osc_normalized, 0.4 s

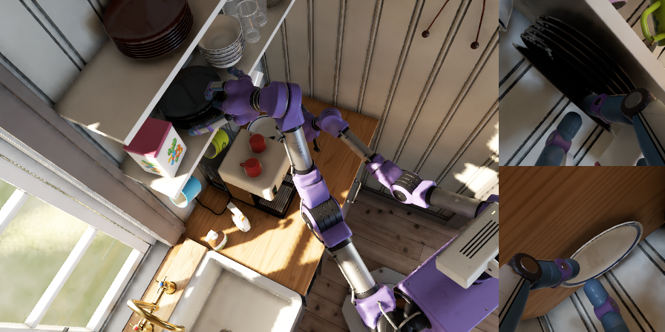R 891 -22 1005, 59 39 -71, 59 39 71, 14, tips 0 -17 179, 143 0 160, 0 17 179, -146 0 157. L 799 287 1658, 79 40 -46, -41 -21 -89, 8, tips 0 15 178, 115 0 177, 0 -13 177, -116 0 177. Camera 133 460 2530, 43 -13 -89, -57 -81 -15

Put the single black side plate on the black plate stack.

[0.000, 0.000, 0.000, 0.000, 0.000, 0.000, 0.85, 0.000, 0.000, 0.000, 0.000, 0.000, 0.000, 0.000, 0.000, 0.000, 0.000, 0.000, 0.000, -0.081, -0.038, -0.016, 0.000, 0.000, 0.000, 0.95, 0.000, -0.007, -0.004, 0.000, 0.000, 0.000, 0.000, 0.000, 0.000, 0.000, 0.000, 0.000]
